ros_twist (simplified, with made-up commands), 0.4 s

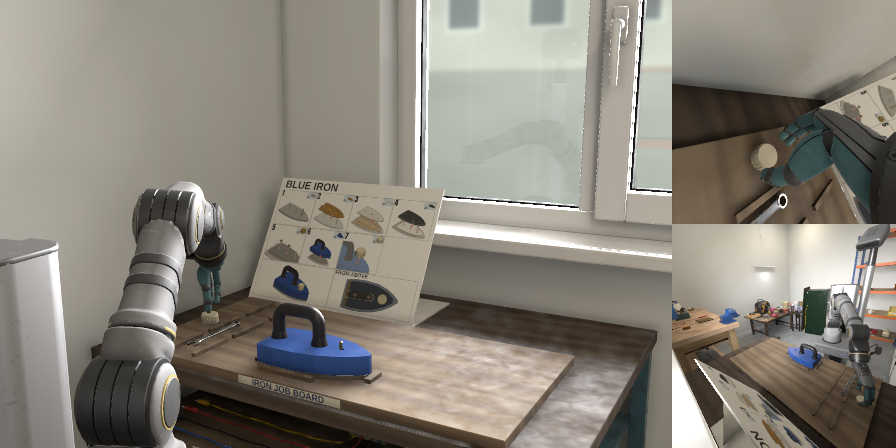R 604 260 58, 0 0 -100, 90 44 0, 46, tips 12 10 104, 17 68 105, 4 69 105. Base. Camera -578 -574 498, 89 42 -19, 42 -91 -1

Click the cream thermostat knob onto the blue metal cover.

twist: {linear: {x: -0.001, y: 0.003, z: -0.038}, angular: {x: 0.00, y: 0.00, z: 0.00}}
gripper: {position: 0.046}
thumb: {thumb_x: 0.000, thumb_y: 0.000, thumb_z: 0.000}
index: {index_x: 0.000, index_y: 0.000, index_z: 0.000}
middle: {middle_x: 0.000, middle_y: 0.000, middle_z: 0.000}
cmd_vel: {linear: {x: 0.000, y: 0.000}, angular: {z: 0.000}}
